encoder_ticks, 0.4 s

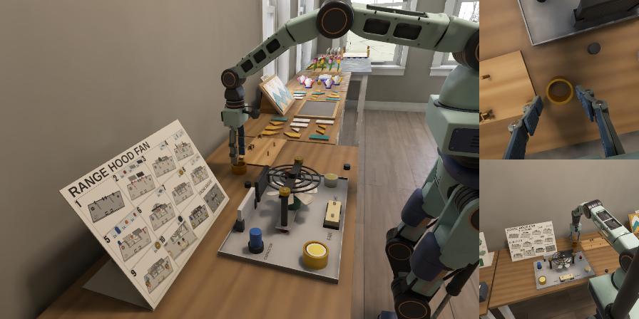R joints -7 72 -12 53 14 56 -6, 690 14 73, 0 0 -100, -2 100 0, 68. Torso joints 443. Base. Camera 295 935 535, 35 -83 -44, -93 -37 -5
1971,2863,1907,2655,2208,2686,1978,68,443,0,0,2048

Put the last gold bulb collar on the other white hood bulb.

1970,2868,1908,2652,2209,2684,1980,74,443,0,0,2048
